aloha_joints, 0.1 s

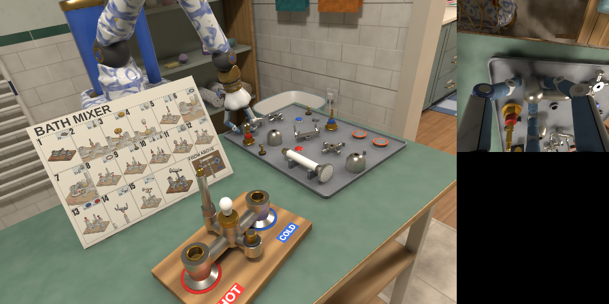R joints -22 41 28 127 -62 14 37, 317 299 32, 4 17 -98, 40 90 17, 43, tips 0 -30 147, 25 15 146, -25 15 147. Torso joints 595. Base. Camera 1072 -220 498, -74 43 -52, 56 82 -13
[-0.378, 0.720, 0.485, 2.217, -1.090, 0.243, 0.641, 0.30, 0.000, -0.030, 0.147, 0.025, 0.015, 0.146, -0.025, 0.015, 0.147, 0.595, 0.000, 0.000, 0.000]

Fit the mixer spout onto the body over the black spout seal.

[-0.378, 0.719, 0.484, 2.218, -1.091, 0.242, 0.642, 0.24, 0.000, -0.024, 0.147, 0.021, 0.013, 0.146, -0.021, 0.012, 0.147, 0.595, 0.000, 0.000, 0.000]
